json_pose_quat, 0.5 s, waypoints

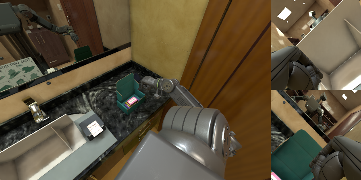R 384 -514 243, 46 -7 -88, 88 -3 47, 0, tips 18 37 68, 15 40 104, 5 37 63, -8 34 56, -18 32 50. L 440 171 180, 56 -10 -82, -81 15 -57, 0, tips 18 -36 68, 15 -37 103, 5 -37 63, -8 -34 56, -19 -33 50. Base. Head -53 45. Camera 100 -66 747, 43 -56 -71, -80 -60 0
{"right": {"position": [0.384, -0.514, 0.243], "rotation": [0.190, 0.702, 0.670, 0.150], "gripper": 0.000, "thumb": [0.018, 0.037, 0.068], "index": [0.015, 0.040, 0.104], "middle": [0.005, 0.037, 0.063], "ring": [-0.008, 0.034, 0.056], "little": [-0.018, 0.032, 0.050]}, "left": {"position": [0.440, 0.171, 0.180], "rotation": [0.194, -0.612, 0.732, -0.229], "gripper": 0.000, "thumb": [0.018, -0.036, 0.068], "index": [0.015, -0.037, 0.103], "middle": [0.005, -0.037, 0.063], "ring": [-0.008, -0.034, 0.056], "little": [-0.019, -0.033, 0.050]}, "base": [0.000, 0.000, 0.000], "head": [-0.923, 0.785]}

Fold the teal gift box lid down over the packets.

{"right": {"position": [0.427, -0.432, 0.243], "rotation": [0.182, 0.670, 0.701, 0.161], "index": [0.014, 0.041, 0.105], "little": [-0.019, 0.032, 0.051]}, "left": {"position": [0.441, 0.171, 0.180], "thumb": [0.018, -0.037, 0.068], "index": [0.015, -0.038, 0.104], "middle": [0.005, -0.036, 0.063], "little": [-0.019, -0.033, 0.051]}, "base": [-0.001, -0.039, -0.079], "head": [-0.922, 0.785]}
